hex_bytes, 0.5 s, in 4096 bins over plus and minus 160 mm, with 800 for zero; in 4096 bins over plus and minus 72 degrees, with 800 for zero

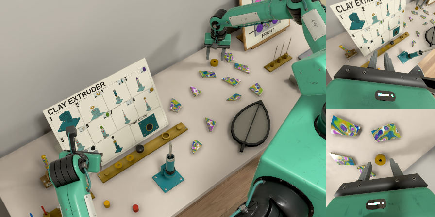R 235 1218 1296, 0 100 0, -100 0 9, 54. L -221 986 627, 8 71 70, 99 -1 -11, 20. Base. Camera 2044, 0 78 63, 100 0 0

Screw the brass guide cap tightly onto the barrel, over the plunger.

7F980293680080080081D800800800800800800D18800800800
